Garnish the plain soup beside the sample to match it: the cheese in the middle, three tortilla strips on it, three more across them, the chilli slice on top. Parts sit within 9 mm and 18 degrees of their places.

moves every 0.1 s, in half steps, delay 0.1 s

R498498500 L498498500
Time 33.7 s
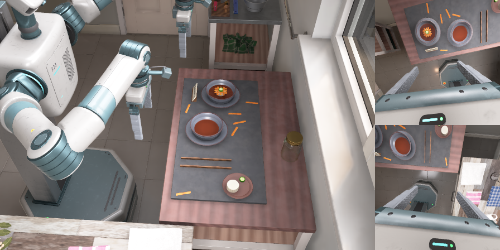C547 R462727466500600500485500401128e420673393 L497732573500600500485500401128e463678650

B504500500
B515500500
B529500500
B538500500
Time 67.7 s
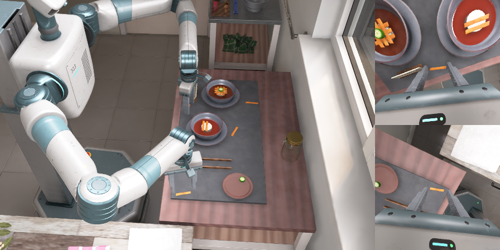C547 R493796447500600499402500481064e440708384 L499807559500600500470500405063e490719642

hold
L498500500500500500497
hold
L498500500500500500497
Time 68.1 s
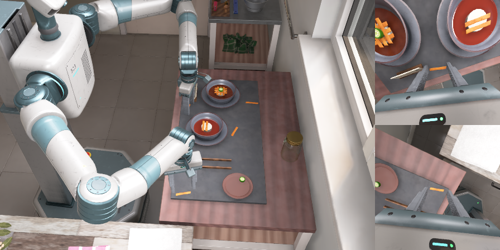C547 R493796447500600499402500481064e440708384 L499807559500600500470500405060e490720641

hold
L498500500500500500497
hold
L498500500500500500497
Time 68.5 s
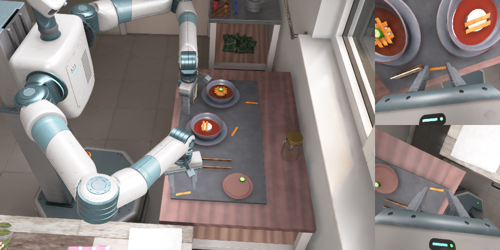C547 R493796447500600499402500481064e440708384 L499807559500600500470500405055e490720641

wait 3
L500488502
L500474500
L507450489500496500500
L516430473500492500500
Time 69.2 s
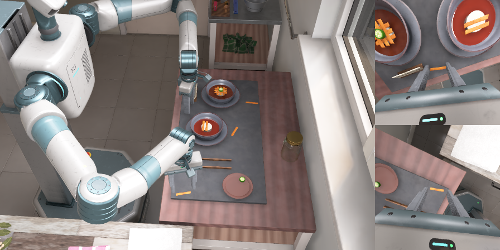C547 R493796447500600499402500481064e440708384 L500805559500600500470500405054e490719641

L534422445500488500500e528456448
Re502502502 L552426422500484500500e538456421
L565444403500482500500e544468396
L570464392500482500500e542482391
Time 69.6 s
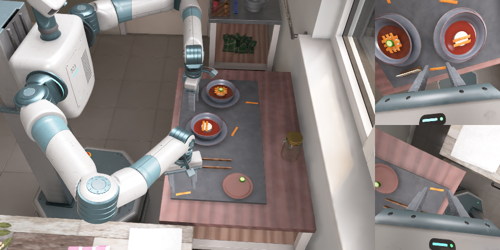C547 R493796447500600499402500481064e440708384 L506793550500600500477500403054e494712635

L572484388500482500500
L568506395500482498500
L556526416500486498500
L540538441500490498500
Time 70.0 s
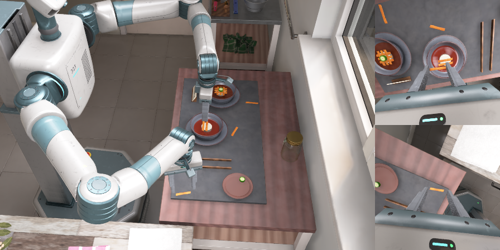C547 R493796447500600499402500481064e440707384 L518791532499600501487501401054e500710616

L522536468
L509526487
L502514498
hold
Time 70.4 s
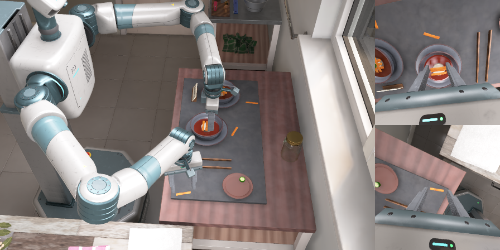C547 R493796447500600500402500481064e440707384 L522797526499600501490501400054e502714607

L498502502
hold
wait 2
L500504502
L500508502
